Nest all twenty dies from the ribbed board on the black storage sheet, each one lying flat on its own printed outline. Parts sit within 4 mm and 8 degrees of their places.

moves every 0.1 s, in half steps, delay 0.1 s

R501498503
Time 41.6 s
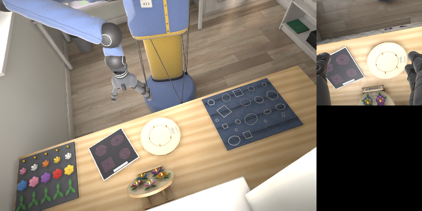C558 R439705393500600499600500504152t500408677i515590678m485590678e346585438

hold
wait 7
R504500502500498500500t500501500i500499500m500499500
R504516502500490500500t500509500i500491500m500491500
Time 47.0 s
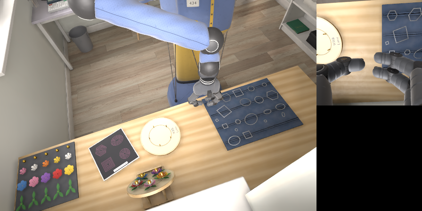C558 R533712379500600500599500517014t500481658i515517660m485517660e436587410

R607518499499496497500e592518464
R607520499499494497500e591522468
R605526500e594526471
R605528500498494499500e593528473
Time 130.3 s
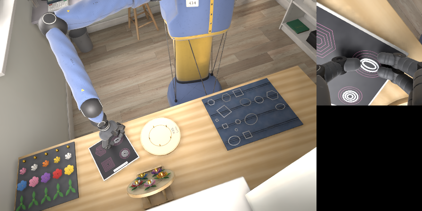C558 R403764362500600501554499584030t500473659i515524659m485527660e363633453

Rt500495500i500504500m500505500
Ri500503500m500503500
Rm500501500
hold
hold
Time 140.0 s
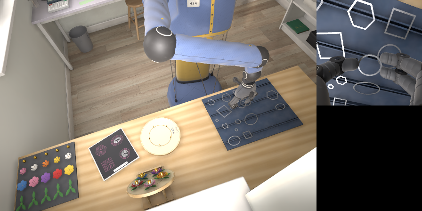C558 R577755401501600500587499549038t500469658i515529659m485532660e476622392

R394498462
R396496463
R397494461501498503500e404490514
R398496464e409486519
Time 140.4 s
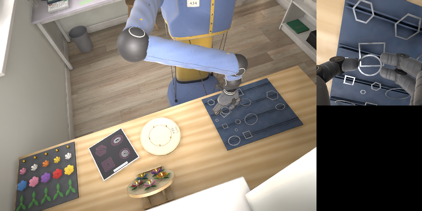C558 R554755393501600500587499549038t500470658i515529659m485532660e454621394

R398496464e407488522
R398496464e404496525
R394494462e406494529
R396496463e407494531
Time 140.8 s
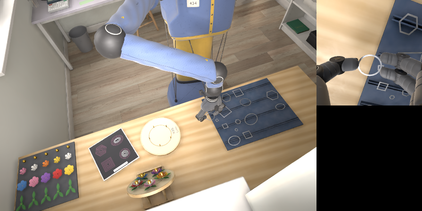C558 R535754385501600500587499550038t500470658i515529659m485532660e439619398

R394496462e413498534
R396496463500498500500e418498536
R398496464
R397494461
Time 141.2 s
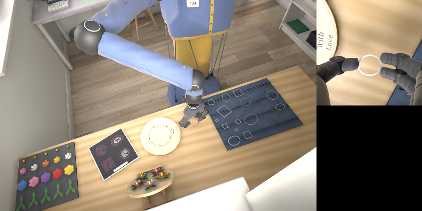C558 R509754376501600501586499551038t500469658i515529659m485532660e415617408

R398496464499500502500e431502537
R396498463e438502536
R399496462e443502536
R397496461e442508538
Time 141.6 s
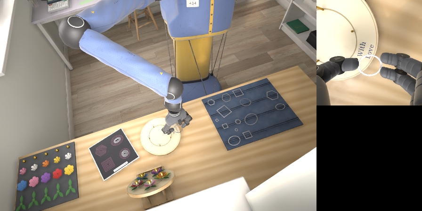C558 R486754368501600501586499551038t500470658i515529659m485532660e401617417

R399496462499498502500e435532539
R398498464
R396498463
R396498463
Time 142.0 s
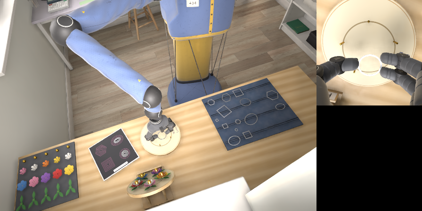C558 R464754360501600501586499552038t500470658i515529659m485532660e389621426

R398498464
R396496463e471502526
R399500462e475508522
R399506462497498501500e471536520
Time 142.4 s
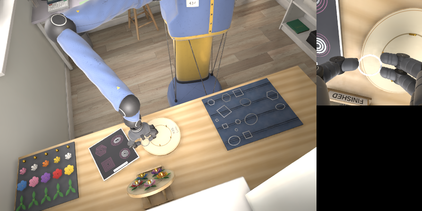C558 R441754351501600501586499552038t500470658i515529659m485532660e382623432

R405516467
R414524471
R434526477499500502500
R453528483
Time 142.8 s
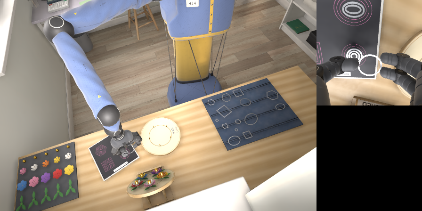C558 R423758345501600500585499552038t500470658i515529659m485532660e378628435

R477524492
R495520498
R501510503
hold
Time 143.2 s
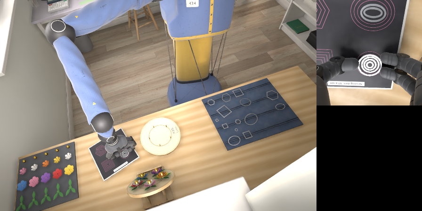C558 R417764342500600501585499552038t500470658i515529659m485532660e378632434

hold
hold
hold
R504496500
hold
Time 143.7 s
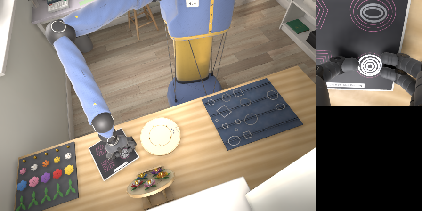C558 R417764343500600500585500552038t500470658i515529659m485532660e378632434

R504496502
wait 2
Rt500501500
Rt500501500m500499500
Rt500499500i500501500m500501500
Rt500498500i500503500m500503500
Rt500496500m500503502
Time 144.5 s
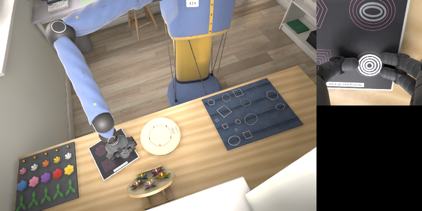C558 R417764342500600500585500552038t500469659i515529659m485532660e378631434

Ri500503500m500502501
Ri500502500m500502501
Rm500502501
hold
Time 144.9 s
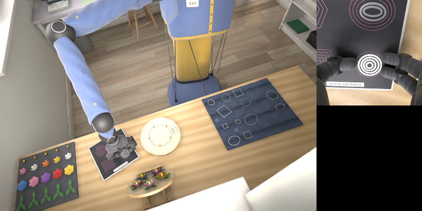C558 R417764342500600500585500552045t500466659i515533660m485534660e378631434

hold
R501496503m500503501
R501490503
R502484501m500503501
R502486501m500499499
Rt500499500i500501500m500498499
hold
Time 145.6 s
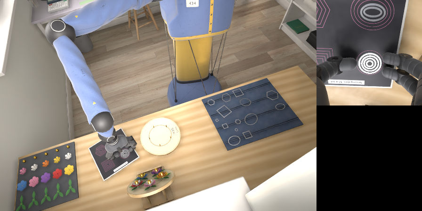C558 R417762342500600500585500552046t500466659i515533660m485536661e378631434

hold
R511486505t500499501i500501501
R523474508i500501501
R548464515t500499500e510484493
R572464521e514484489
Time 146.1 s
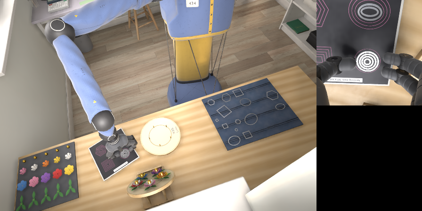C558 R420759343500600500585500552048t500464659i515534660m485534660e378628434

R592466525e521486481
R601474529e526492476
R605484529501502498500e530498472
R607492530501502498500e533500469
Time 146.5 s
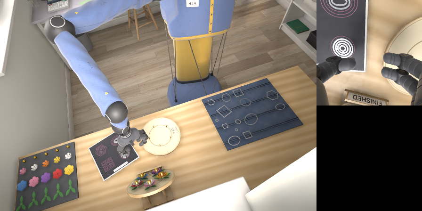C558 R439753348500600500585500552048t500464659i515534661m485534660e382625430

R607496530
R609498531
R607496530500502500500
R606498532e547502462
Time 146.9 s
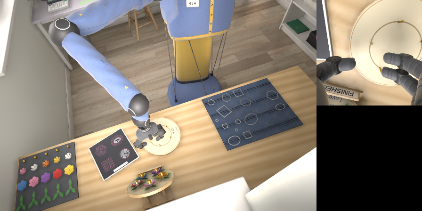C558 R459753353500600500586500551048t500464659i515534661m485534660e388625425

R609496531e553500460
R609496531e561504457
R607498530501502498500e559504460
R607498530
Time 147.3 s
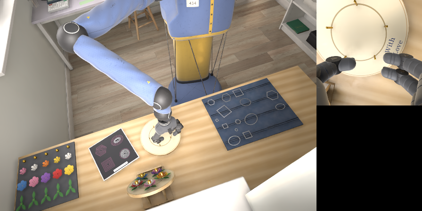C558 R485753360500600500586500550048t500464659i515534661m485534660e403625414

R607496530
R607498530
R607500530500502500500e574508461
R605498529e575506463
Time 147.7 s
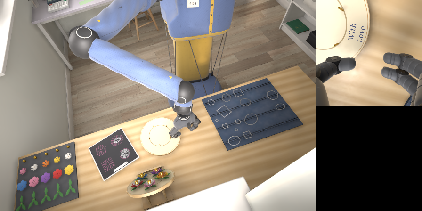C558 R508753366500600500587500550048t500464659i515534661m485534660e418626405

R606498532e579508465
R606500532e580512467
R609498531e584514469
R607498530500502500500e582512473
